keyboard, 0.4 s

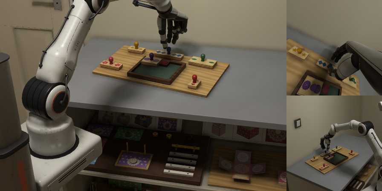R 88 864 1947, 0 100 0, 48 0 88, 39, tips 21 36 176, 33 97 178, 9 97 177, -14 57 94, -31 56 85. Camera 1753, -1 50 86, 100 3 0

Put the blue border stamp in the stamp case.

> f22 x23 thumb 0 11 0 index 0 -13 0 middle 0 -12 0
